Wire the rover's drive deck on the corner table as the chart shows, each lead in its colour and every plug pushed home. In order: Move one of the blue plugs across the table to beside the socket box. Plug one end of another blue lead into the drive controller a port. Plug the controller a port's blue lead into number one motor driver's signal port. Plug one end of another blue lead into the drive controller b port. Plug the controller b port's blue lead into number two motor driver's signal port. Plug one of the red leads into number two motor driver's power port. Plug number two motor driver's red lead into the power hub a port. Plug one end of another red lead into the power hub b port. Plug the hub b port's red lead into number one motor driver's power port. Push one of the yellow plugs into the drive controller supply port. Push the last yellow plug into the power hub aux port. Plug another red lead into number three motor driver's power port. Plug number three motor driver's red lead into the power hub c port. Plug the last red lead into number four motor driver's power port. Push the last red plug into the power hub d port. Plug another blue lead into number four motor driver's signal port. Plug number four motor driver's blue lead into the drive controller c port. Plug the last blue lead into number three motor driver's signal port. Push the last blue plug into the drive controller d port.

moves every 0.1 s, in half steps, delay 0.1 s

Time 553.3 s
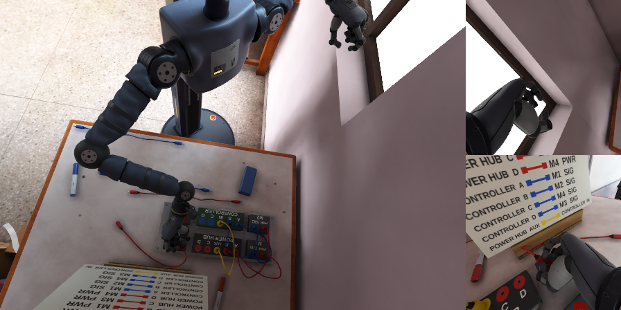C567 R491749252540570441417501444002t517534607i520558608m507545562r490543555l478542551e422689318 L604628386531587461446550568012t517472606i517434608m506457574r490460566l479461560e604611497

R497500503
R497500503
R497500503
hold
hold
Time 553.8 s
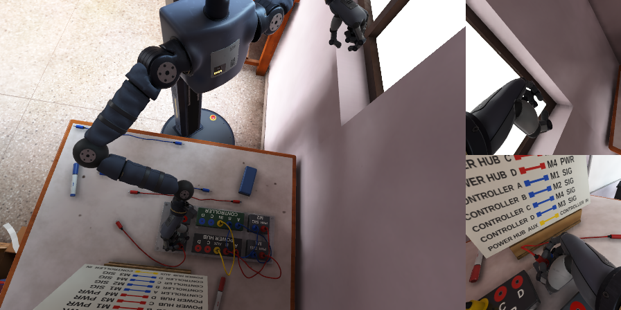C567 R490749252540570441417501444002t517534607i520558608m507545562r490543555l478542551e421689318 L603628386531587461446550568012t517472606i517434608m506457574r490460566l479461560e604611497

hold
R500488500
R498474501
R487460506503498503500
R471452515508494506500
R442450529516488512500
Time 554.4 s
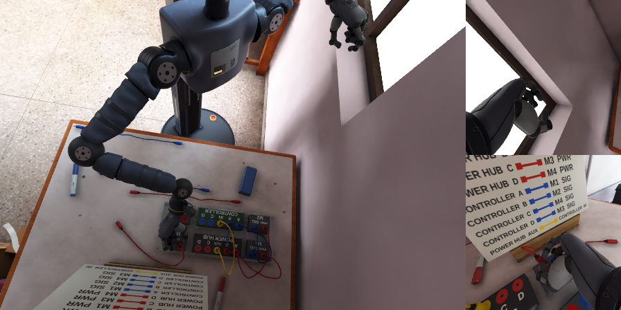C567 R487742254539573444418500443002t517534607i520558608m507545562r490543555l478542551e417682319 L604628386531587461446550568012t517472606i517434608m506457574r490460566l479461560e604611497

R415454544524482518500
R404466551527478521500t502510496i500490494
R409480553528476523500t503512494i501489492
R413492552526474526500t503514493i501487492
R413500550527474528500t503516491i503486491e478402546
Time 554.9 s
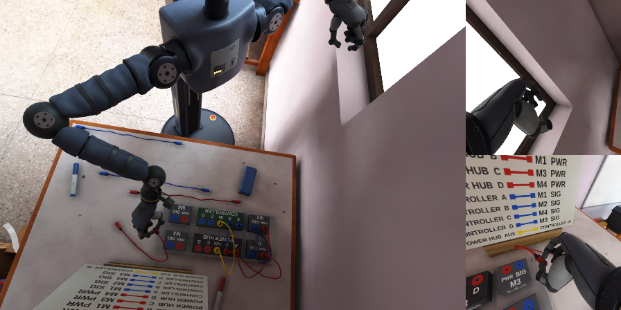C567 R463735267532590469431500428002t519534607i523557608m507545562r490543555l478542551e404651329 L603628386531587461446550568012t517472606i517434608m506457574r490460566l479461560e604611497

R412508548525474528500t502514492i499487491
R411514545523474529500t502510495i497491494
R410522543521474529500t502510495i502492496
R413528538519474530500t501510494
R414534533517474530500t501511494i502492496
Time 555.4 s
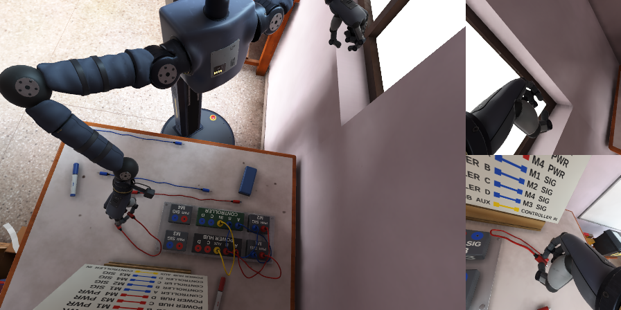C567 R439740280510599494450500413003t519533608i519557608m507545562r490543555l478542551e403633337 L603628386531587461446550568012t517472606i517434608m506457574r490460566l479461560e604611497

R413538530515476529500t501513492i502490494
R412544528512476528500t501515492i502488493
R416548525510478526500t502516490i502486491
R425550522509480522500t502518489i501485490
R436552517507484517500t502519488i501483489
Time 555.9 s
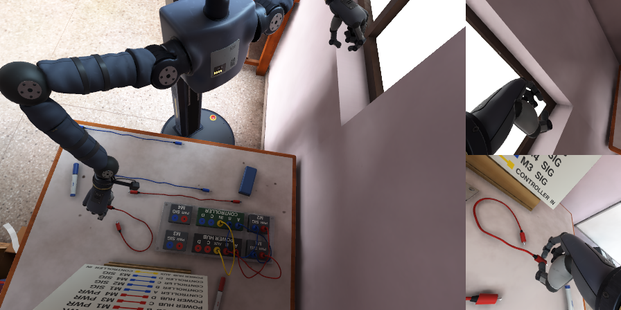C567 R418750287488599504468500405002t519534607i520558608m507545562r490543555l478542551e404632336 L603628386531587461446550568012t517472606i517434608m506457574r490460566l479461560e604611497

R455548511503488512500
R474540505t502520487
R490528503501498502500
R499520502t501516490i502487492
R500510500t501511493i501491495m500501499l500500499
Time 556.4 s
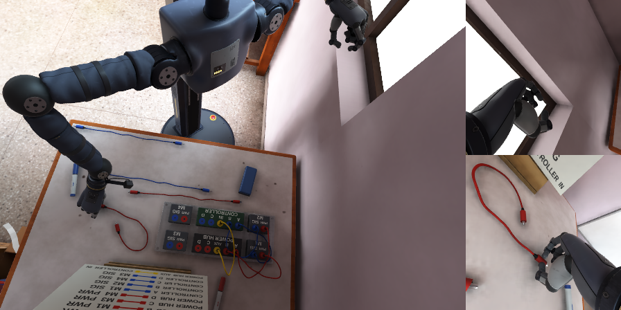C567 R409761289481598506475501403003t519534608i519557608m507545562r490543555l478542551e403640333 L603628386531587461446550568012t517472606i517434608m506457574r490460566l479461560e604611497

R500504500t501510494i501492496
Rt501512493i501491495m499500500l501500500
Rt501514492i502489494m500500501
Rt501516491i502488493
Rt502517490i503486492
Rt502519488i504485490
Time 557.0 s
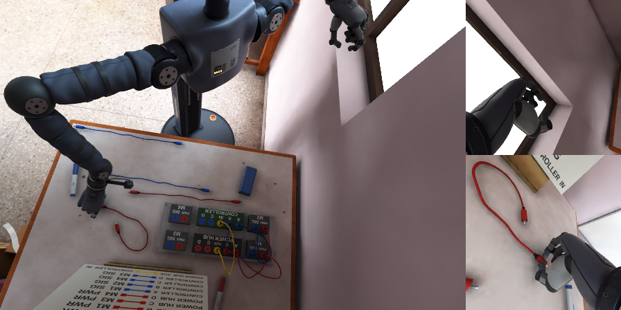C567 R409761289480598505475500403003t519533607i518557608m507546562r490543555l478542550e403640333 L604628386531587461446550568012t517472606i517434608m506457574r490460566l479461560e604611497

R500500500t502520487i504484490
hold
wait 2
Rt501514492i502489494
R500502500t500503499i500497499
Rt500499500i500501500
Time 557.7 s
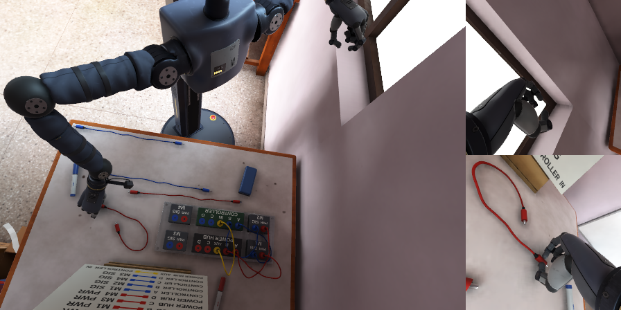C567 R409761289481598506475501403003t519533607i518557608m507546563r490543555l478542550e403640333 L603628386531587461446550568012t517472606i517434608m506457574r490460566l479461560e604611497

Rt500497500i500503500
Rt500496500i499504500
Rt500494500i499507500m500500501r500499501l500500501
Rt499495501i499506500m500499505r500498504l500498504
Rt499498499m500499506l501497504
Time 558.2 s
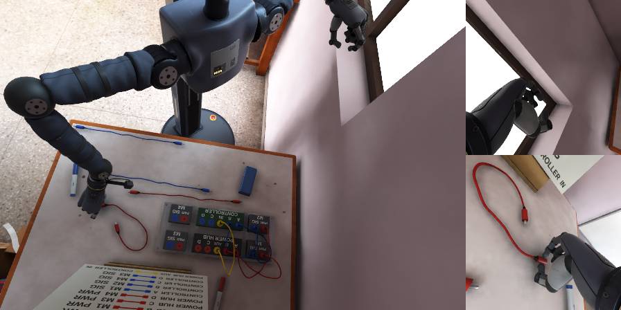C567 R409762289481598506475501403011t519528607i518563608m507546563r490543556l478542551e403640333 L603628386531587461446550568012t517472606i517434608m506457574r490460566l479461560e604611497

Rm500500506r500498506l501499504
Rt499501499m500500506r500500504l501500502
Rm500499505r500500503l500500502
Rm500499504r500500502l500500502
Rr500500502
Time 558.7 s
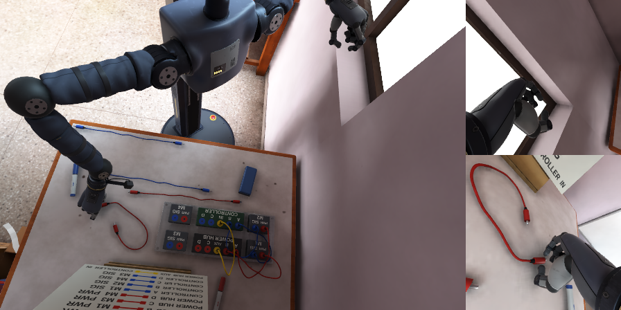C567 R409762289481598506475501403013t517527607i517566608m507544573r490541563l478540556e403640333 L603628386531587461446550568012t517472606i517434608m506457574r490460566l479461560e604611497

R500496500r500500502l501500502
R502490499499500504500r500500502
R502478499501498512500
R502468499504500522500l500500501
R506468498508500535500
